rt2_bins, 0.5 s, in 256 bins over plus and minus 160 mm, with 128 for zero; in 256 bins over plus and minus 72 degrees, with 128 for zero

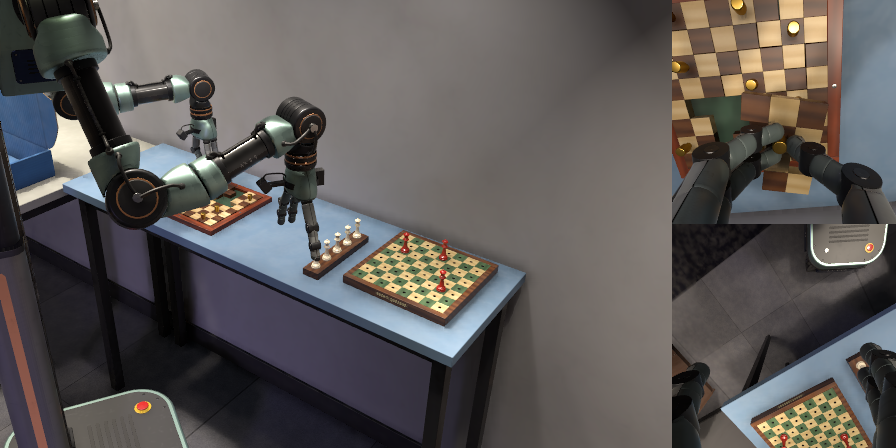R 435 -370 235, 0 0 -100, 0 100 0, 126, tips 0 -75 146, 12 74 147, -12 74 147. L 425 299 93, 1 1 -100, -37 93 1, 2, tips 0 10 145, 12 -8 147, -12 -9 147. Base. Camera -7 -1444 919, 38 78 -49, 91 -42 3

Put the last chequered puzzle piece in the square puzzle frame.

0 128 127 128 128 128 128 0 128 128 128 128 128 128 128 128 128 157 79 101 128 128 143 255 128 128 128 128 128 128 128 128 128 128 128 128
